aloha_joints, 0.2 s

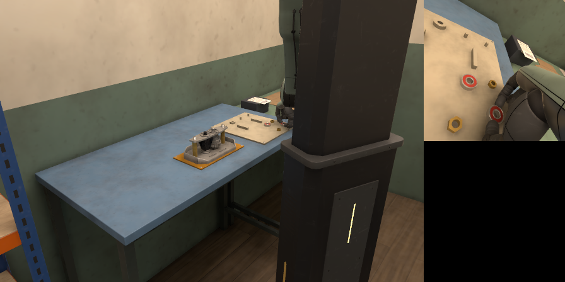R joints 44 25 63 26 -59 -46, 592 -372 -3, 0 0 -100, 99 -10 0, 14, tips 22 33 128, 23 80 129, 8 52 78, -13 49 70. Torso joints 778. Base. Camera -642 552 593, 83 -37 -40, -42 -91 -2
[0.772, 0.429, 1.092, 0.447, -1.033, -0.807, 0.12, 0.022, 0.033, 0.128, 0.023, 0.080, 0.129, 0.008, 0.052, 0.078, -0.013, 0.049, 0.070, 0.778, 0.000, 0.000, 0.000]

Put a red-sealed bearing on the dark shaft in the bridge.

[0.772, 0.430, 1.091, 0.445, -1.034, -0.806, 0.00, 0.023, 0.038, 0.127, 0.024, 0.075, 0.128, 0.008, 0.053, 0.076, -0.013, 0.050, 0.068, 0.778, 0.000, 0.000, -0.001]
